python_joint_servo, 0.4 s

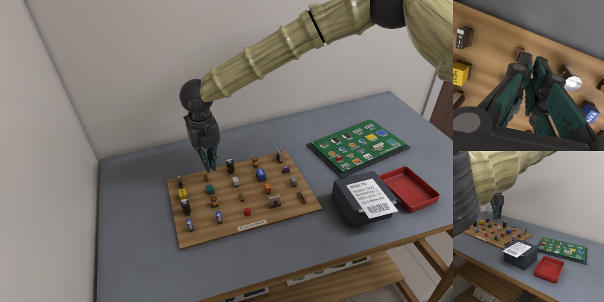R joints 109 18 51 83 -65 -62 70, 844 -36 79, 1 -1 -100, -30 -96 1, 5. Torso joints 680. Base. Camera 170 311 766, 65 -40 -65, -59 -80 -9
arm.servo_j([1.911, 0.310, 0.886, 1.449, -1.139, -1.081, 1.216])
arm.gripper.move(0.005)
torso.move(0.680)
base.move(0.000, 0.000, 0.000)

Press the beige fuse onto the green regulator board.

arm.servo_j([1.968, 0.522, 0.878, 1.663, -1.234, -1.093, 0.808])
arm.gripper.move(0.000)
